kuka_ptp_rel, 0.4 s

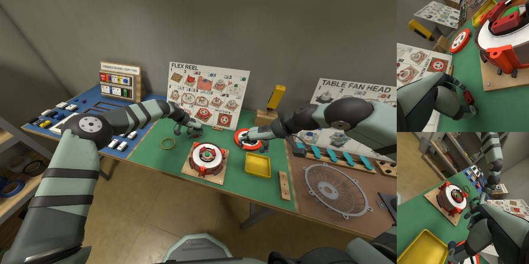R joints 146 66 52 120 52 -29 -89, 418 -220 118, 1 0 -100, 44 90 0, 38, tips 12 4 96, 12 74 96, 5 36 62, -9 33 55. L joints 109 9 51 65 20 -36 -83, 594 -17 12, 1 0 -100, -25 97 0, 28, tips 13 -12 105, 13 -68 105, 5 -36 57, -8 -34 51. Torso joints 638. Base. Camera 135 -6 520, 69 -4 -72, -6 -100 0

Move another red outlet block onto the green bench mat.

R: PTP_REL {A1 0.06, A2 0.08, A3 0.00, A4 0.08, A5 0.05, A6 0.01, A7 0.00}
R: GRIP(38.1)
L: PTP_REL {A1 4.30, A2 0.08, A3 0.61, A4 0.46, A5 1.42, A6 -2.94, A7 1.85}
L: GRIP(29.3)
L: SET_thumb({thumb_x -0.1, thumb_y -2.0, thumb_z 0.1})
L: SET_index({index_x -0.6, index_y 3.4, index_z 0.0})
L: SET_middle({middle_x 0.0, middle_y 0.0, middle_z 2.2})
L: SET_ring({ring_x 0.0, ring_y -0.1, ring_z 2.2})
